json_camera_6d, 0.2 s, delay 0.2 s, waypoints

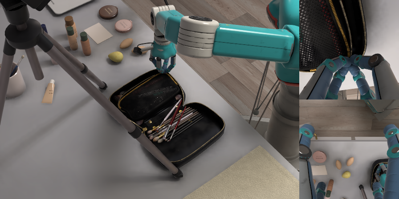R 85 -402 1532, 5 64 77, -19 76 -62, 126, tips 0 -73 123, 72 0 123, 0 72 123, -72 0 123. L 45 -102 1542, 1 69 73, -90 -30 30, 5, tips 0 11 122, 4 0 123, 0 -8 123, -7 0 122. Camera 1175, -5 -64 -77
{"right": {"position": [0.085, -0.402, 1.532], "rotation": [0.979, 0.117, -0.164, -0.195, 0.762, -0.617], "gripper": 0.126, "thumb": [0.000, -0.073, 0.123], "index": [0.072, 0.000, 0.123], "middle": [0.000, 0.072, 0.123], "ring": [-0.072, 0.000, 0.123]}, "left": {"position": [0.045, -0.102, 1.542], "rotation": [-0.427, 0.662, -0.616, -0.904, -0.302, 0.302], "gripper": 0.005, "thumb": [0.000, 0.011, 0.122], "index": [0.004, 0.000, 0.123], "middle": [0.000, -0.008, 0.123], "ring": [-0.007, 0.000, 0.122]}}

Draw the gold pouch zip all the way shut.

{"right": {"position": [0.085, -0.402, 1.531], "rotation": [0.979, 0.117, -0.164, -0.195, 0.762, -0.617], "gripper": 0.126, "thumb": [0.000, -0.073, 0.123], "index": [0.072, 0.000, 0.123], "middle": [0.000, 0.072, 0.123], "ring": [-0.072, 0.000, 0.123]}, "left": {"position": [0.055, -0.098, 1.543], "rotation": [-0.681, 0.536, -0.498, -0.732, -0.498, 0.464], "gripper": 0.000, "thumb": [0.000, 0.007, 0.120], "index": [-0.006, 0.000, 0.117], "middle": [0.000, 0.003, 0.118], "ring": [0.002, 0.000, 0.118]}}
